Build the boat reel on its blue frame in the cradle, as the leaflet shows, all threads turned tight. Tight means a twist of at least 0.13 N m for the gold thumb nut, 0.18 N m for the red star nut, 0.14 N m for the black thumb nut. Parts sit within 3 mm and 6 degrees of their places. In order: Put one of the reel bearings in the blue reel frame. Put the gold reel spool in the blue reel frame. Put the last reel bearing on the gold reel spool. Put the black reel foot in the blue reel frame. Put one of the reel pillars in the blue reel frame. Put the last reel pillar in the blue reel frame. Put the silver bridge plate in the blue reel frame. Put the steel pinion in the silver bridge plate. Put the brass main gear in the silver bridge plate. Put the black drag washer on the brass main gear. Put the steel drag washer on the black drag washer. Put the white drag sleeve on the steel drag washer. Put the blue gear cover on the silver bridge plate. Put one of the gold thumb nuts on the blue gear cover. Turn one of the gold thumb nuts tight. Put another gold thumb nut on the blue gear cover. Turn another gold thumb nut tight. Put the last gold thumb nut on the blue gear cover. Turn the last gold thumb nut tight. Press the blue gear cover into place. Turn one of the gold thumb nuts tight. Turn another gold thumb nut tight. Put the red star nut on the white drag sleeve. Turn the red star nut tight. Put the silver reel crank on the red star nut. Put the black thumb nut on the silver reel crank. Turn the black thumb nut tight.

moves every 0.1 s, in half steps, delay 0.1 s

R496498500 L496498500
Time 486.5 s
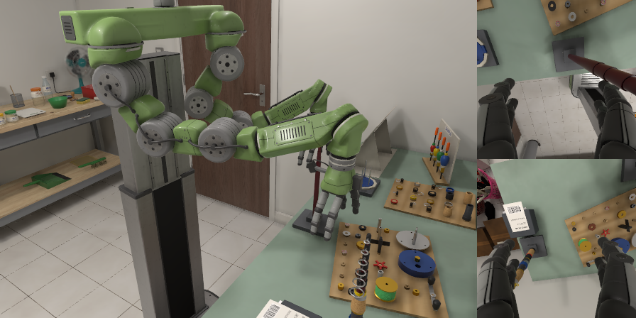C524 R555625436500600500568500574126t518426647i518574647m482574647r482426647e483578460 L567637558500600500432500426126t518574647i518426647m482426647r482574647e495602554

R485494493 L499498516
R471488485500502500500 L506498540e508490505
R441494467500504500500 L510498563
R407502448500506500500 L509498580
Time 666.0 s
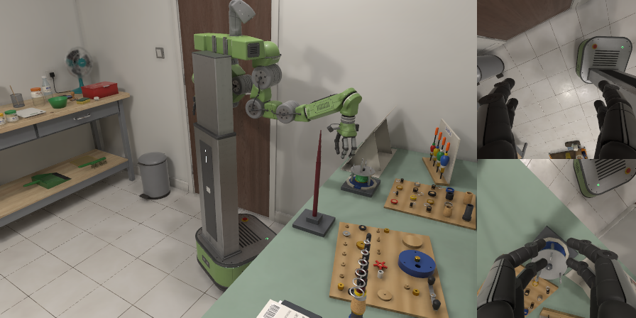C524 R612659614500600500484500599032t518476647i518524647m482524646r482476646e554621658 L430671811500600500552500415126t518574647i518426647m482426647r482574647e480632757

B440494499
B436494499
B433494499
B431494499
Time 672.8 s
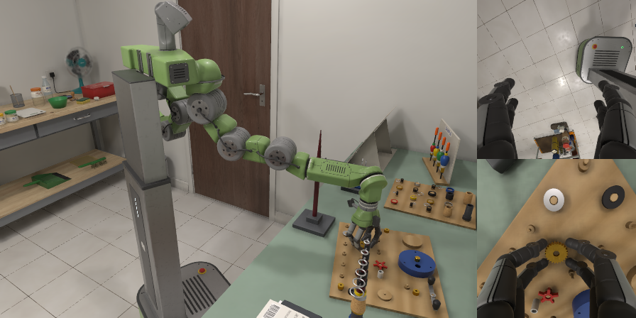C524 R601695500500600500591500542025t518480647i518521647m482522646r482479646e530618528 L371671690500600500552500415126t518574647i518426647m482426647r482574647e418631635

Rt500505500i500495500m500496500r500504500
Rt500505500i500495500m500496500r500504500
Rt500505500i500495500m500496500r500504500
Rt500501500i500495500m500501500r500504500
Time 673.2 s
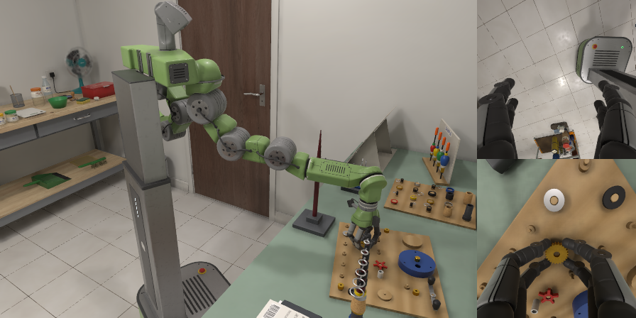C524 R601695500500600500591500542015t518485647i518516647m482518646r482483646e530618528 L371671690500600500552500415126t518574647i518426647m482426647r482574647e418631635

Rt500503499i500497499m500498499r500502499
Rt500506497i500493496m500492497r500507497
Rt500508496i500491495m500489496r500509496
Rt500506497i500491496
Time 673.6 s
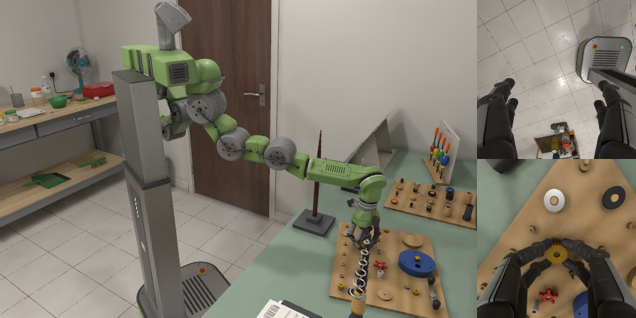C524 R601695500500600500591500542010t518488646i518513646m482516646r482484646e530618528 L371671690500600500552500415126t518574647i518426647m482426647r482574647e418631635

Rt500503499i500496499m500494499r500505499
hold
R498496500m500495499
R498494500r500506498
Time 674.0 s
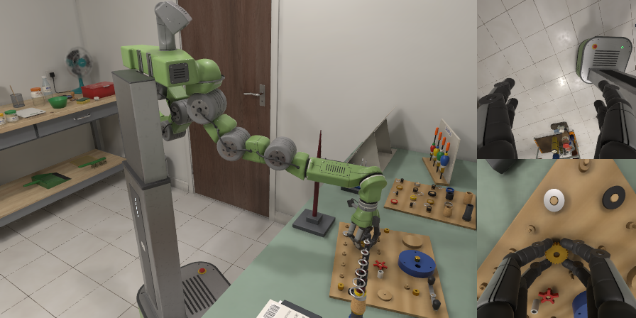C524 R601695500500600500591500542010t519487646i518514646m482516646r482484646e530618528 L371671690500600500552500415126t518574647i518426647m482426647r482574647e418631635

R498482500e498502502
R496466502e492504504
R486452503500488500500e484508505
R470448505500474500500
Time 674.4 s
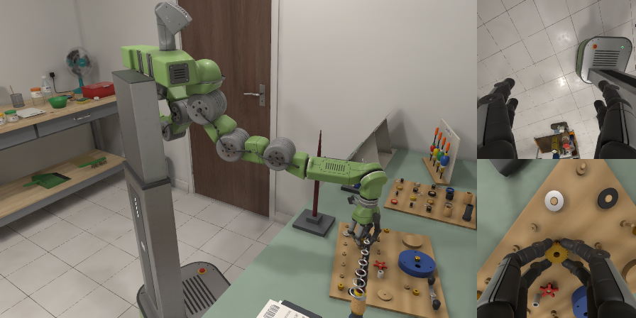C524 R600689500500600500590500544010t519487646i518514646m482516646r482484646e528619529 L371671690500600500552500414126t518574647i518426647m482426647r482574647e418631635

R446452508500450500500i500494498m500493497r500507497
R424458511500428500500t499504499i500493498m500492497r500508497
R407464515500412502500t499505498i500492497m500491496r500509496
R401468515500404502500m500492497r500509497
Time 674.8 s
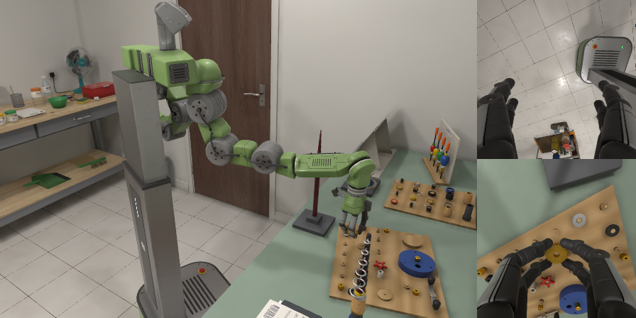C524 R589681501501600499567500574010t519487646i518513646m482515646r482484646e519623531 L371671690500600500552500415126t518574647i518426647m482426647r482574647e418631635

R401470515500402502500
R401470515500402502500
R405472515500408504500
R413476513500414504500
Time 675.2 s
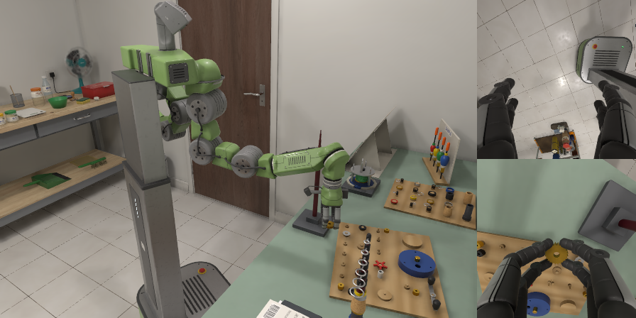C524 R569675504502600499504501600009t519488646i518513646m482515646r482485646e502629536 L371671690500600500552500414126t518574647i518426647m482426647r482574647e418631635

R434488510502436504500
R458502507502458502500
R480506503502480502500
hold
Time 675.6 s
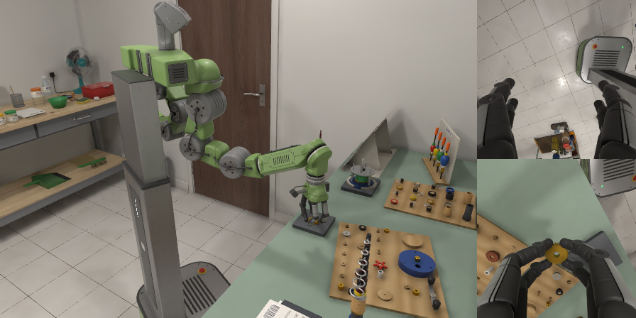C524 R557673506501600500464500593009t519488646i518513646m482515646r482485646e491632540 L371671690500600500552500415126t518574647i518426647m482426647r482574647e418631635

R498500500500498502500
hold
hold
hold
B500507500
